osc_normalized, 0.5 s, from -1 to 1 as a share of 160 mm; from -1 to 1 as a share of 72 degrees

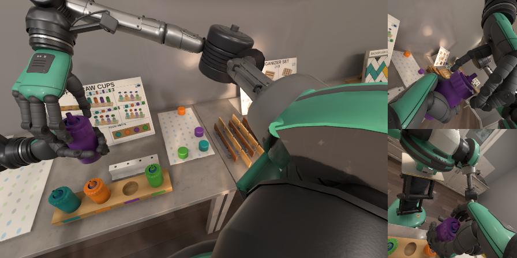R 412 -56 393, -1 4 -100, -71 70 4, 65, tips 15 6 125, 21 86 125, 4 86 125, -12 87 121, -27 87 110. L 386 -65 335, -92 -40 -4, -40 91 3, 12, tips 15 -27 123, 21 -60 124, 5 -48 122, -13 -54 120, -28 -69 109. Base. Head -44 42. Camera 67 -58 612, 52 -52 -68, -70 -72 1

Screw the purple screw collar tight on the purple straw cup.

[0.007, -0.004, 0.001, 0.002, -0.003, 0.172, 0.20, 0.001, 0.089, -0.009, 0.000, -0.047, -0.003, 0.000, -0.031, -0.002, 0.000, -0.041, 0.000, -0.001, -0.039, -0.003, -0.009, 0.014, 0.002, 0.003, -0.002, -0.051, 1.00, 0.000, 0.000, 0.000, 0.000, 0.000, 0.000, 0.000, 0.000, 0.000, 0.000, 0.000, 0.000, 0.000, 0.000, 0.000, 0.000, 0.000, 0.000, 0.000, 0.000]
